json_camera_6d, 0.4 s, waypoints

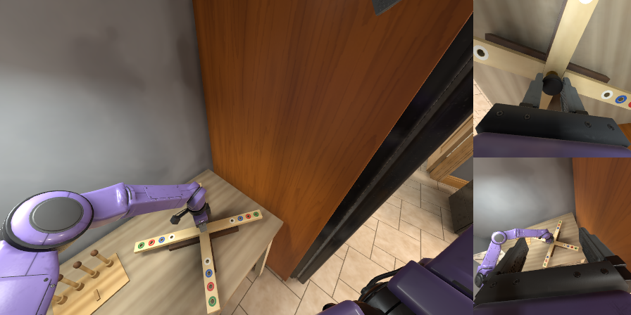R 171 -208 190, -61 16 78, 72 -31 62, 94. L -151 294 688, 0 78 63, -44 -56 70, 34. Base. Camera 1565, 0 -78 -63
{"right": {"position": [0.171, -0.208, 0.190], "rotation": [-0.341, -0.937, -0.072, 0.717, -0.309, 0.625], "gripper": 0.094}, "left": {"position": [-0.151, 0.294, 0.688], "rotation": [-0.900, 0.278, -0.336, -0.437, -0.565, 0.701], "gripper": 0.034}, "base": [0.000, 0.000, 0.000]}

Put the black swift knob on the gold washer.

{"right": {"position": [0.170, -0.208, 0.189], "rotation": [-0.342, -0.937, -0.072, 0.717, -0.309, 0.625], "gripper": 0.094}, "left": {"position": [-0.151, 0.297, 0.690], "rotation": [-0.972, -0.144, 0.186, 0.235, -0.612, 0.755], "gripper": 0.024}, "base": [0.000, 0.000, 0.000]}
